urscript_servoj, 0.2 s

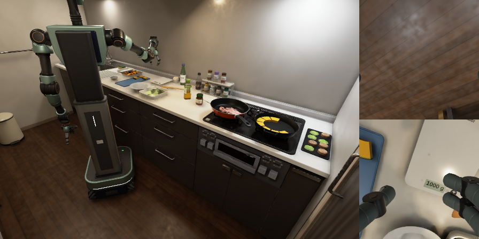R joints 39 44 68 36 -110 105, 536 -558 1046, 3 0 -100, -51 -86 -2, 52, tips 0 -35 145, 12 34 147, -12 34 147. L joints -17 6 43 0 -20 1, 139 316 504, 10 9 -99, -100 4 -9, 126, tips 0 75 145, 12 -74 147, -12 -74 147. Torso joints 796. Base. Camera -1377 -299 1487, 83 -24 -51, -27 -96 2
servoj([0.6824, 0.7607, 1.1930, 0.6292, -1.9244, 1.8359]) # right
rq_move(150) # right
set_thumb([0.000, -0.035, 0.145]) # right
set_index([0.012, 0.034, 0.147]) # right
set_middle([-0.012, 0.034, 0.147]) # right
servoj([-0.2990, 0.0987, 0.7489, -0.0073, -0.3526, 0.0092]) # left
rq_move(0) # left
set_thumb([0.000, 0.075, 0.145]) # left
set_index([0.012, -0.074, 0.147]) # left
set_middle([-0.012, -0.074, 0.147]) # left
set_torso([0.796])
set_base([0.000, 0.000, 0.0000])

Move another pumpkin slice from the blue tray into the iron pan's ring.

servoj([0.6779, 0.7655, 1.1978, 0.6374, -1.9231, 1.8382]) # right
servoj([-0.3019, 0.0982, 0.7528, -0.0113, -0.3523, 0.0130]) # left
set_base([0.027, 0.028, 0.0304])
